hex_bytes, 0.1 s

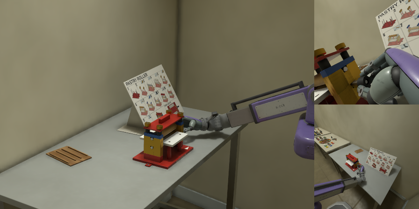R 116 864 2167, -56 21 -80, -81 -35 48, 13, tips 15 32 121, 23 61 123, 3 58 122, -8 29 64, -17 31 56. Base. Camera 1800, 0 32 95, 100 -1 0

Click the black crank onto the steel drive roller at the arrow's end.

7FA7FD804800800800FEC7EC75386781485782580486583E8008008008008008007FF7FE7FD
